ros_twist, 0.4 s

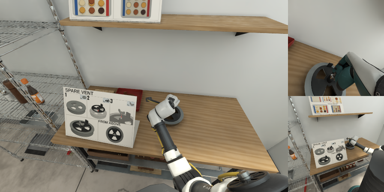R 524 -372 111, 28 -20 -94, 59 -73 33, 0, tips 21 45 81, 17 49 125, 6 44 74, -10 40 67, -23 39 60. Base. Camera 68 -33 703, 68 -26 -68, -36 -93 0

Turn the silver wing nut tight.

twist: {linear: {x: 0.027, y: -0.039, z: -0.059}, angular: {x: 0.00, y: 0.00, z: 0.00}}
gripper: {position: 0.000}
thumb: {thumb_x: 0.000, thumb_y: 0.000, thumb_z: 0.000}
index: {index_x: 0.000, index_y: 0.002, index_z: 0.000}
middle: {middle_x: 0.000, middle_y: 0.000, middle_z: 0.000}
ring: {ring_x: 0.000, ring_y: 0.000, ring_z: 0.000}
little: {little_x: 0.000, little_y: 0.000, little_z: 0.000}
cmd_vel: {linear: {x: 0.000, y: 0.000}, angular: {z: 0.000}}
